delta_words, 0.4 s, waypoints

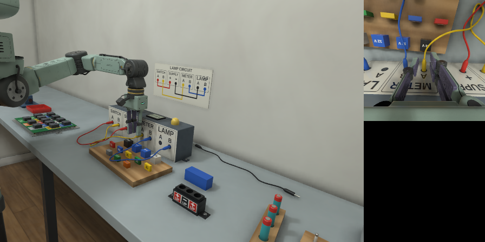R -163 309 888, 2 100 1, -77 1 64, 26. Base. Camera 392, 2 27 96, 100 -9 0

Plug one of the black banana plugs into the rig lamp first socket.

R left 10 up 104 near 15 tipaway 2 ccw 16 tipright 11
